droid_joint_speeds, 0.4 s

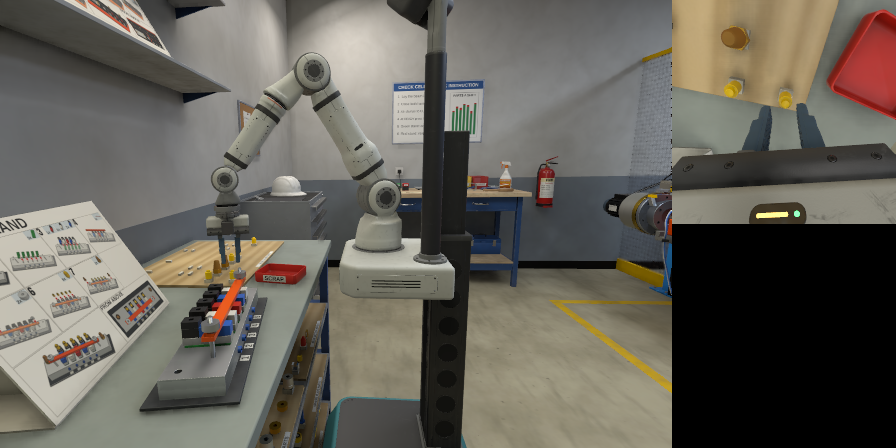R joints -21 25 119 0 35 92, 479 164 80, 0 0 -100, -95 -33 0, 28. Torso joints 527. Base. Camera 89 1102 347, 9 -98 -18, -100 -9 -2

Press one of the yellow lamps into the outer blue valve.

[0.00, 0.03, 0.01, 0.00, -0.03, 0.00, 0.75, 0.000, 0.000, 0.000, 0.000]
